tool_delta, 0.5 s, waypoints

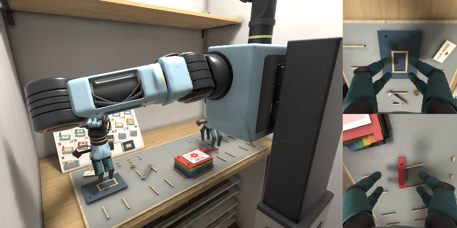R 204 428 909, -1 100 0, -39 0 92, 74, tips 19 -45 131, 19 45 131, -19 45 131, -19 -46 131. L -266 427 621, 0 100 0, -58 0 82, 36, tips 18 26 131, 19 -26 131, -19 -26 131, -19 26 131. Base. Camera 501, 0 29 96, 100 1 0

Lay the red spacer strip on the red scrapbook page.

R495503505499500501501t500500500i500500500r500500500 L500500500500500500501t500500500i500500500m500500500r500500500 B500500500
